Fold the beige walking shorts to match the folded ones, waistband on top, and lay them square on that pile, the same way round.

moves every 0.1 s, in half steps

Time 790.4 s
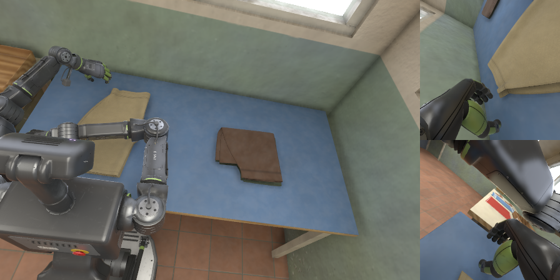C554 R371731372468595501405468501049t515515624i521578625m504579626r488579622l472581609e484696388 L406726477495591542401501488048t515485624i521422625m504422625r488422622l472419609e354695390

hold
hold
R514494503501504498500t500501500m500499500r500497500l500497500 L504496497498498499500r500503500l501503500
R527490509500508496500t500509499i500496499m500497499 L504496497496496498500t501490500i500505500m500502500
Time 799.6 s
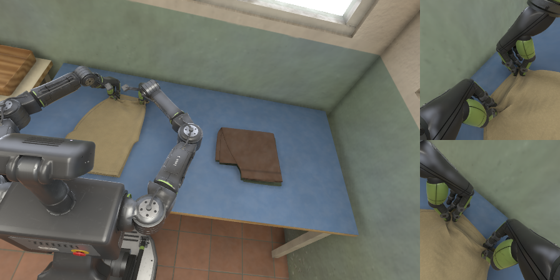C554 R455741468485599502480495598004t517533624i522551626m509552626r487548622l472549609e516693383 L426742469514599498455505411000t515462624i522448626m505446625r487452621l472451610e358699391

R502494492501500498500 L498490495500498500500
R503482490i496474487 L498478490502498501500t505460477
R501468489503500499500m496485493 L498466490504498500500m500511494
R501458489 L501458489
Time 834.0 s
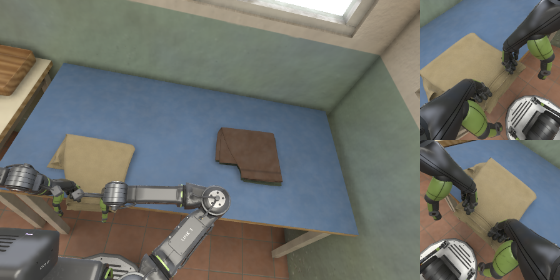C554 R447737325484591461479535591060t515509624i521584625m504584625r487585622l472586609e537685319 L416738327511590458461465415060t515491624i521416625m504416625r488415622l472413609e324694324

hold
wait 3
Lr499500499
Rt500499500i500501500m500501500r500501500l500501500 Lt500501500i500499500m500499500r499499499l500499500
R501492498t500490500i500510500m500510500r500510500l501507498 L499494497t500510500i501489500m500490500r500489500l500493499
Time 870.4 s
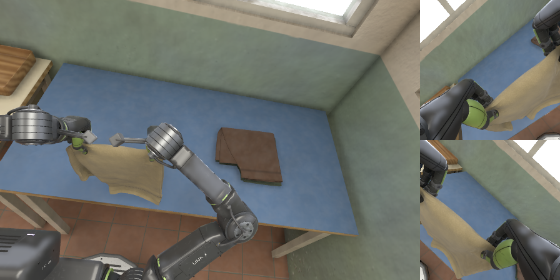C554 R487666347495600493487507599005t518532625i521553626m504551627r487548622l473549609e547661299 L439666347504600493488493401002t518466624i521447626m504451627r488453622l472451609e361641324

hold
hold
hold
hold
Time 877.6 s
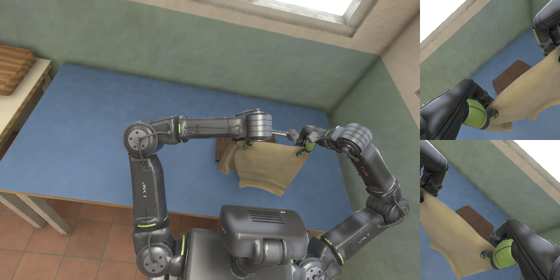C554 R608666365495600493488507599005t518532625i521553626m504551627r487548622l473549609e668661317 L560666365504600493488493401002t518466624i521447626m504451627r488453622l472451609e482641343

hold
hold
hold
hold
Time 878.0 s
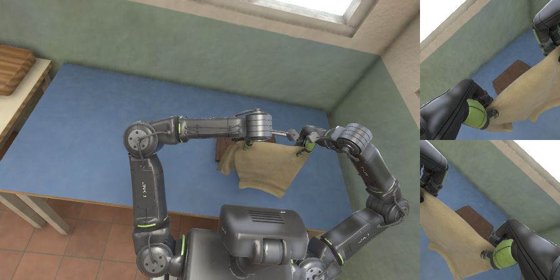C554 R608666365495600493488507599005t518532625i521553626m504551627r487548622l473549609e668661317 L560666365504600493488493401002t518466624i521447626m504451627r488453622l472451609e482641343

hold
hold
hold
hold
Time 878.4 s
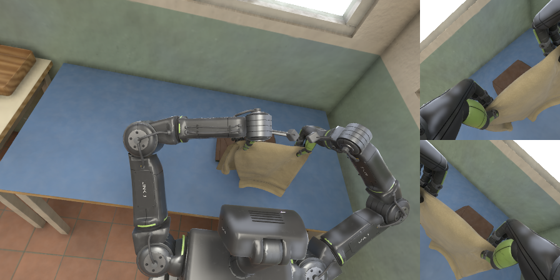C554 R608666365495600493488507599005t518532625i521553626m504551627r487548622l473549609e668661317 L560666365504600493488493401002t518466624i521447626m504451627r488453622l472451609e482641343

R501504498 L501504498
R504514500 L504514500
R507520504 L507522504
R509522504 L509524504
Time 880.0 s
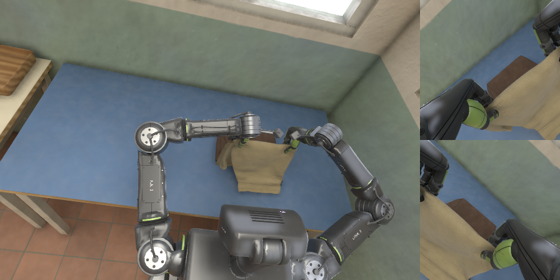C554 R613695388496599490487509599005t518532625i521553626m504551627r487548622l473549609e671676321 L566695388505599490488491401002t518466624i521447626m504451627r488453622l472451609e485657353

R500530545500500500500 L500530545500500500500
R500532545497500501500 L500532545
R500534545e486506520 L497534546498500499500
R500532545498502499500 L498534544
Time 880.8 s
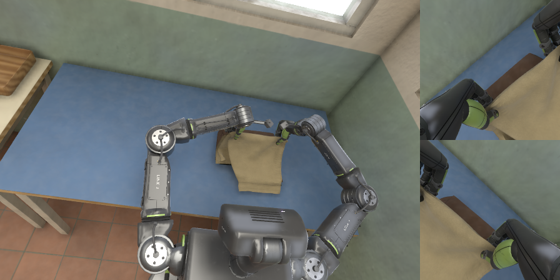C554 R614711409495599487487513598005t518532625i521553626m504551627r487548622l473549609e664681331 L567711409504599487488487402002t518466624i521447626m504451627r488453622l472451609e491668359

R501534543 L499536542
R500536540498500499500 L499536542498500499500
R501534538497500501500 L499534538e523522507
R501532534 L498532535498498499500e524518505
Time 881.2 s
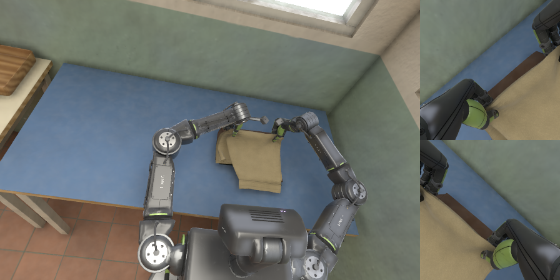C554 R615720419495599484486515598005t518532625i521553626m504551627r487548622l473549609e659684337 L567720418505599485488485402002t518466624i521447626m504451627r488453622l472451609e496674361

R500528531498500499500 L498528530
R500526527 L498526526500500500500
R499520524 L497522523500500500500
R501518521500502500500 L498520521
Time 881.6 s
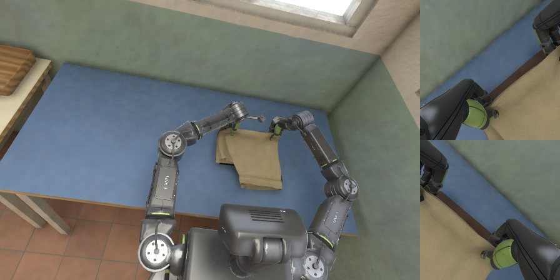C554 R615726425495598483486516598005t518532625i521553626m504551627r487548622l473549609e654686341 L567726425505599483489484402002t518466624i521447626m504451627r488453622l472451609e500678361

R501516516 L499514515500500500500
R498512513500500500500 L499512511
R499504506 L497506505500500500500
hold
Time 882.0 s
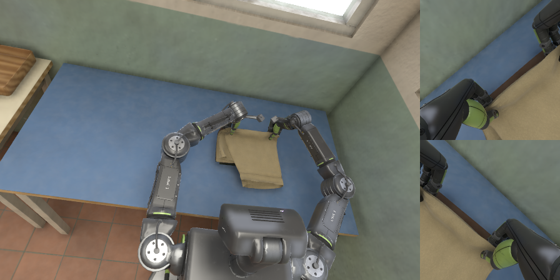C554 R615728427495598483487517598005t518532625i521553626m504551627r487548622l473549609e652688342 L567729427504598483488484402002t518466624i521447626m504451627r488453622l472451609e503680362

hold
hold
R499500502 L496498503
R499502506 L497502505
R500504509 L498506508
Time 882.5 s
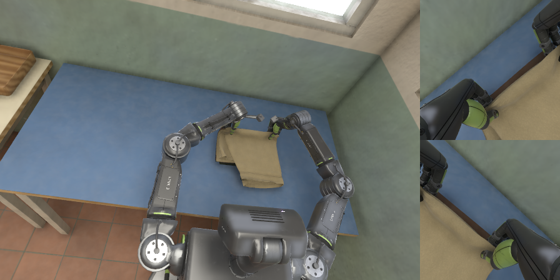C554 R615729428495598483487516598005t518532625i521553626m504551627r487548622l473549609e651688343 L567729428504598483488484402002t518466624i521447626m504451627r488453622l472451609e503681362

R499506511 L498508513
R498508513 L498508513
R500510513 L498508513
R500510513503500499500 L498508513
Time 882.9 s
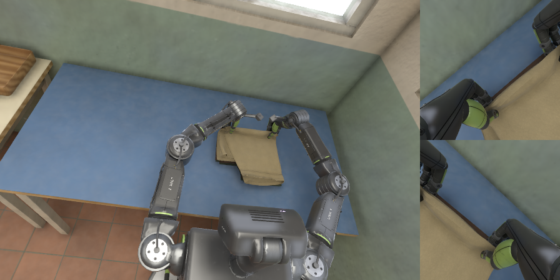C554 R615732431495598483487516598005t518532625i521553626m504551627r487548622l473549609e648689345 L568732431504598483488483402002t518466624i521447626m504451627r488453622l472451609e507683362

R499508511 L498510513503500499500
R500506509 L498508508
R499506506503500499500 L497506505
hold
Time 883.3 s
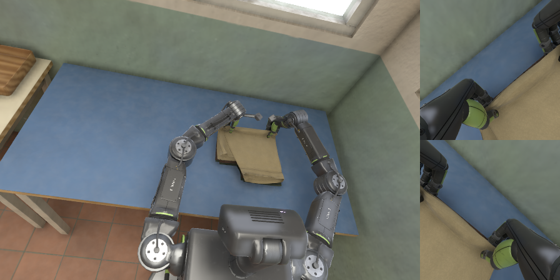C554 R615733433495599484487515598005t518532625i521553626m504551628r487548622l473549609e646690346 L568733433505599484488484402002t518466624i521447626m504451627r488453622l472451609e509684362

hold
hold
hold
R499498502t502543479i497475488m501485492r501501500l499501500 L497494501t503460480i498523489m501513493r499499500l500499501
R500492504t500526491i499492497m500500497r499512502l496511503 L498490504t500477491i500507496m500498497r498487502l497490503
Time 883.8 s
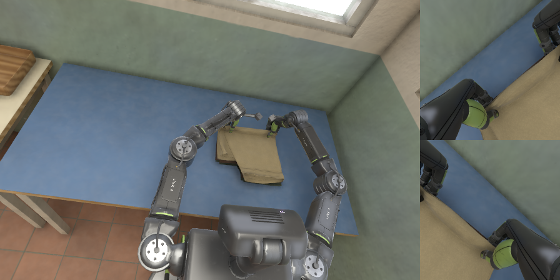C554 R615733434495599484487515598005t519532625i522553627m505552628r487549622l472550609e646690346 L568733433505599484488484402002t518466624i521447626m504450627r487452622l472450610e509684361

Rt497494500i500518501m499519500r499530502l497523503 Lt497509500i500478501m499479500r498468502l497472503
Rt496474500i499532499m499530498r500536499l500535500 L498494499503500499500t497528501i500465500m499462501r500463500l500465500
Rt497468499i499528498m500527498l502525498 Lt497534500i499470498m500469498r501475498l503474497
R496494498503500499500t498475498i499521497r502512498l501514498 L498494499503500499500t499523499i499483497m501482497r502488497l503486497
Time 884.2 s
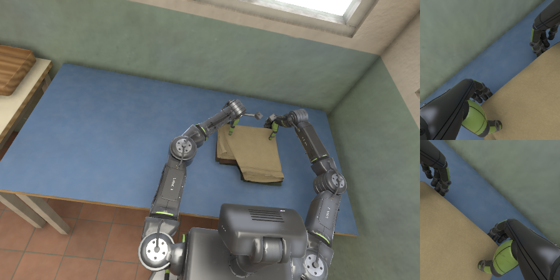C554 R616732434495599484487515598059t515508625i521584626m504582626r487585622l471584611e646689346 L568732434505599485488485402062t515492625i521414626m504415626r487415622l471416611e509684361

R498492499504500500500t499492499i500507499m500509499r501504499l502507498 Lt500507499i500496499m501495498l502494498
R498494499t500501500m500504500 L498496499502500501500m500499500
R498496499502500501500m500502500 L498496499504500500500
R497496501503500499500i500499500 L498496499t500499500i500501500l500497499
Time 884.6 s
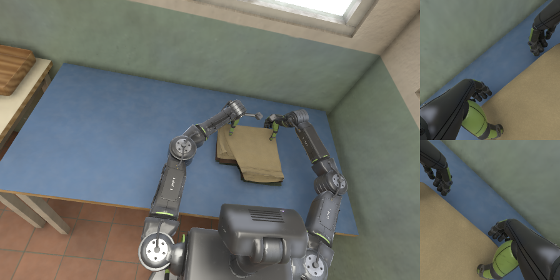C554 R616732435495599487487513598067t515506624i521588625m504587626r488588622l472589609e647689346 L568732435505599487488488401067t515494624i521412625m504412625r488412621l473413610e509684361

R497496501503500499500 L497496501503500499500
R497494501503500499500
L498496499502500501500
R498496499504500502500
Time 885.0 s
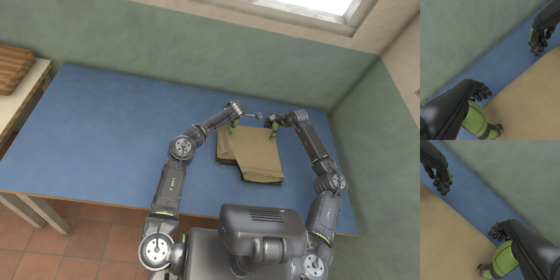C554 R616731436495599488487511599066t515506624i521587625m504588626r488588622l472589609e647689346 L568731435505599488488489401066t515494624i521413625m504412625r488412621l473412609e508683361

R498496499 L498496499503500499500
R498496499503500499500 L498496499504500500500
R497496501503500499500 L497496501
R498496499503500499500 L497496501503500499500
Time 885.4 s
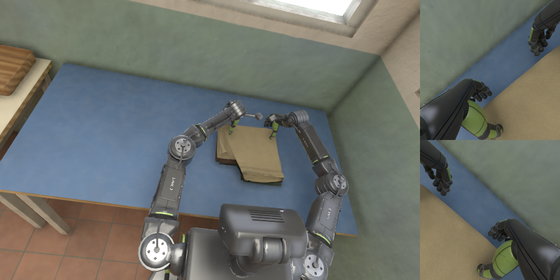C554 R616731436495599490487509599066t515506624i521587625m504588626r488588622l472589609e647689345 L568731436505599490488491401066t515494624i521413625m504412625r488412621l473412609e508683361

R498496499503500499500 L498496499503500499500
R497494501503500499500 L498496499503500499500
R497494501503500499500 L498496499503500499500
R498496499 L498496499
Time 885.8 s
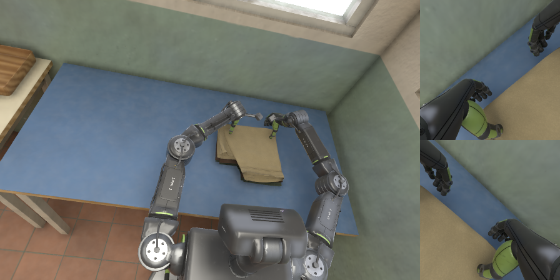C554 R616731437496600492487507599066t515506624i521587625m504588626r488588622l472589609e648689345 L568731436505600492488493401066t515494624i521413625m504412625r488412621l473412609e507683362

R499498497502500501500 L498498499502500501500
hold
hold
R498496499
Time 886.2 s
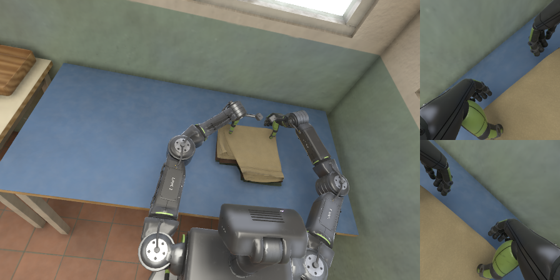C554 R616731437495600493487506599066t515506624i521587625m504588626r488588622l472589609e648690345 L568731437505600493488494401066t515494624i521413625m504412625r488412621l473412609e507683362

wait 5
R496496498
hold
hold
R497498496
hold
R499492497t500488500i500512500m500512500r500512500l500510496 L497492496t500511500i500488500m500489500r500489500l500492497
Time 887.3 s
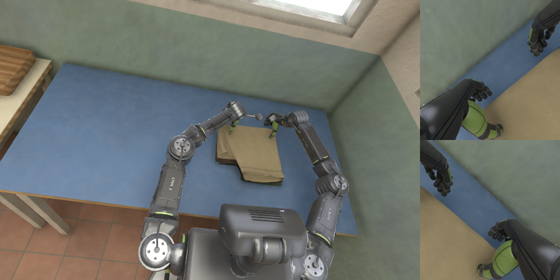C554 R615731437495600493487506599066t515506624i521587625m504588626r488588622l472589609e648690345 L568731437505600493488493401066t515494624i521413625m504412625r488412621l473412609e507683362

R499482497t500481499i500516500m500519500r500519500l500512495 L497482496t500518499i500484500m500481500r500484500l500487495
R497472496 L497472496
R496466494i500507498l500507496 L496466494i500493499r500493500l499492496
R497462492i500503499 L497460492i500497499r500495500l499493497e504478497
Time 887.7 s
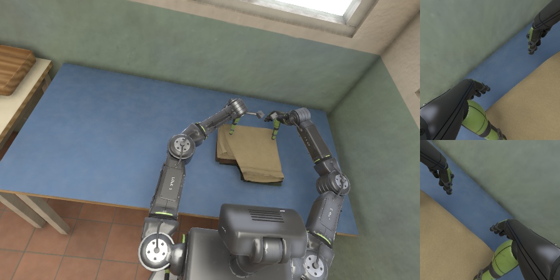C554 R615726436495600493487506599096t515488623i521604625m504606626r488606622l472601604e648687345 L568726436504600493488494401096t515511623i521396625m504394625r488396621l473401605e507681361

R498456490 L495458491t500501500e500474496
R498454486 L489454486500502500500
R495454478501502498500 L481454479502506501500
R494454468503502499500 L469454471502508501500
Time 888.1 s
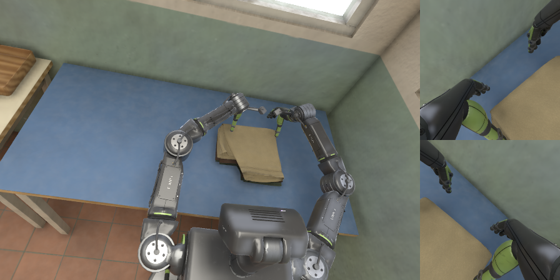C554 R615716434495600493488506599096t515487623i521606624m504606626r488606622l473602604e649683344 L566716434504600494486494401096t515512623i521395624m504394625r488393621l472396602e503675361

R492454458 L457456461500510500500l500501501
R489456450501502498500 L447458454500510500500
R486458442501502498500 L439460447502510501500l500500501
R489460437503502499500 L435460443502510501500e411476476
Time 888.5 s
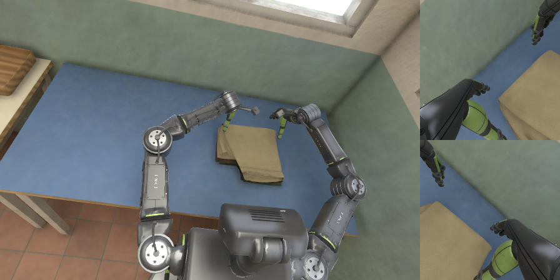C554 R613707423496600495489505599096t515487623i521606624m504606626r488606622l473602604e656679338 L555707424503600495479496402096t515512623i521395624m504394625r488393621l472396603e486670359

R490462435 L433462442500510500500
R487464436500504500500 L434466440500510500500
R485468439 L439468443500510500500
R486470442501502498500 L442470447500510500500
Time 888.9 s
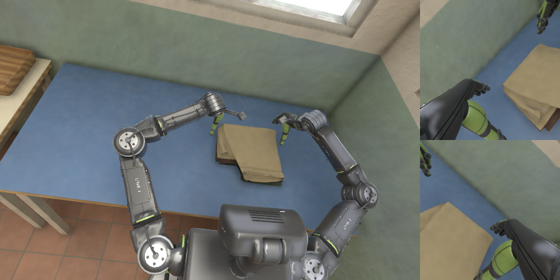C554 R611700409497600497491503600096t515487623i521606624m504606626r488606622l473602604e662676332 L541700412502600496472497404096t515512623i521395624m504394625r488393621l472397603e467667352

R488470443501504498500 L448470447502508501500
R489472441501504498500 L449472446501506503500
R489474441501504498500 L449472446501506503500
R488474443501504498500 L452476447502506501500e450496462
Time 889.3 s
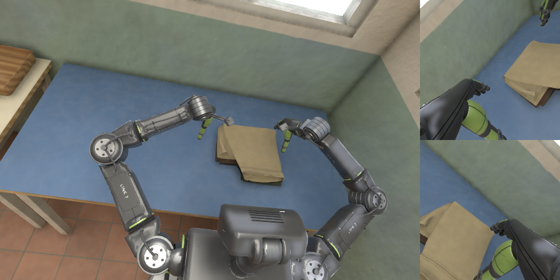C554 R608694397498600498494502600096t515487623i521606624m504606626r488606622l473602604e666674327 L529694400501600498466499406096t515512623i521395624m504394625r488393621l472397603e454666345

R489478445501504498500 L455480451502506501500e454496462
R491482451501504498500 L460482454502506501500
R492486458501502498500 L467484459502506501500
R493488465501502498500 L474488467499504502500
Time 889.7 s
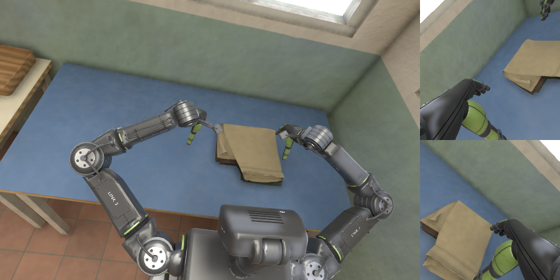C554 R606690386499600500497500600096t515487623i521606624m504606626r488606622l473602604e668671324 L520690390501600500462501407096t515512623i521395624m504394625r488393621l472397603e445666337

R494490472 L479492474499502502500
R496492480 L487494482500502500500
R498496490500500500500
L499496497
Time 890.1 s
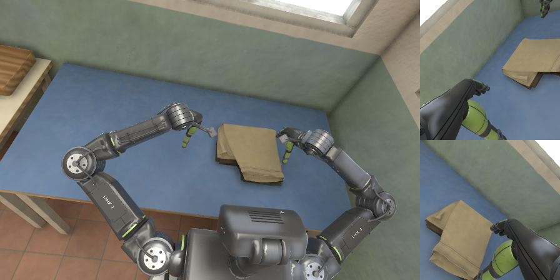C554 R605689382500600500498500600096t515487623i521606624m504606626r488606622l473602604e668670323 L517689387500600500461500408096t515512623i521395624m504394625r488393621l472397603e442667334

hold
hold
hold
hold
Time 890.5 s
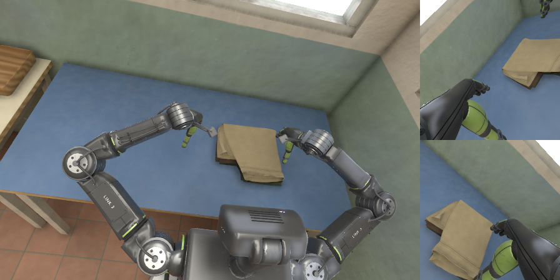C554 R605689382500600500498500600096t515487623i521606624m504606626r488606622l473602604e668670323 L517689387500600500461500408096t515512623i521395624m504394625r488393621l472397603e442667334

hold
hold
hold
hold
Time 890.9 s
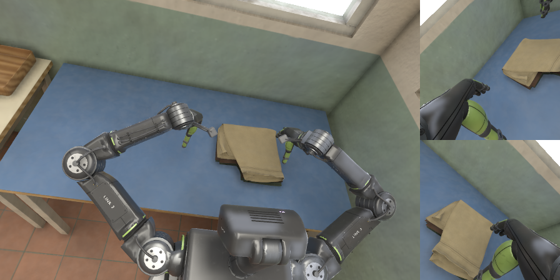C554 R605689382500600500498500600096t515487623i521606624m504606626r488606622l473602604e668670323 L517689387500600500461500408096t515512623i521395624m504394625r488393621l472397603e442667334

hold
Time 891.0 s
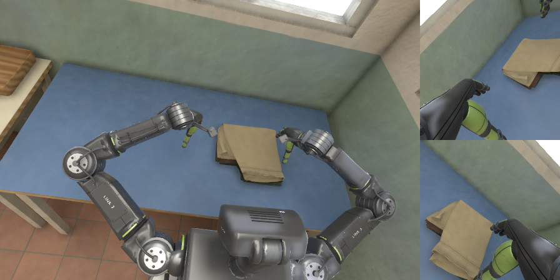C554 R605689382500600500498500600096t515487623i521606624m504606626r488606622l473602604e668670323 L517689387500600500461500408096t515512623i521395624m504394625r488393621l472397603e442667334

hold
hold
hold
hold
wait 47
done
